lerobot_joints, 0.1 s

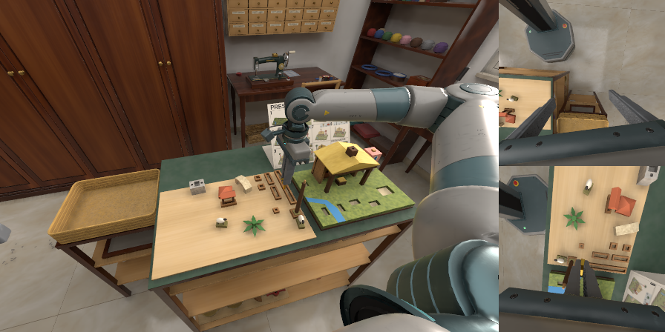R joints 99 67 -100 124 -88 87 -21, 486 -356 976, 1 0 -100, 98 -21 1, 7. L joints 114 61 -88 122 -68 102 -116, 462 318 1150, 0 0 -100, 0 100 0, 128. Torso joints 714. Base. Head -27 41. Camera 130 -38 1446, 67 -34 -66, -45 -89 0
{"right_j1.pos": 98.8, "right_j2.pos": 66.5, "right_j3.pos": -99.6, "right_j4.pos": 123.6, "right_j5.pos": -88.4, "right_j6.pos": 86.5, "right_j7.pos": -21.0, "right_grip.pos": 5, "left_j1.pos": 113.5, "left_j2.pos": 60.7, "left_j3.pos": -88.1, "left_j4.pos": 122.0, "left_j5.pos": -68.0, "left_j6.pos": 102.5, "left_j7.pos": -116.0, "left_grip.pos": 100, "t1.pos": 713.7, "forward.pos": 0.0, "left.pos": 0.0, "turn_left.pos": 0.0, "pan.pos": -27.0, "tilt.pos": 41.5}

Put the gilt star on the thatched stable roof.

{"right_j1.pos": 103.9, "right_j2.pos": 69.6, "right_j3.pos": -96.0, "right_j4.pos": 120.4, "right_j5.pos": -82.5, "right_j6.pos": 93.7, "right_j7.pos": -26.9, "right_grip.pos": 0, "left_j1.pos": 113.5, "left_j2.pos": 60.7, "left_j3.pos": -88.1, "left_j4.pos": 122.0, "left_j5.pos": -68.0, "left_j6.pos": 102.5, "left_j7.pos": -116.0, "left_grip.pos": 100, "t1.pos": 713.7, "forward.pos": -0.2, "left.pos": 0.0, "turn_left.pos": 0.0, "pan.pos": -26.9, "tilt.pos": 41.5}
